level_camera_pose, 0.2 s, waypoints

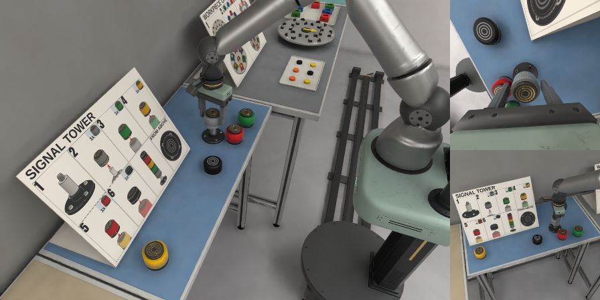R -30 651 811, 0 100 0, -84 0 54, 65. Camera 736, 1 70 71, 100 -1 0
R493663453500600500416500554065

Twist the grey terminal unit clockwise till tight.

R493663453500600500400500506065
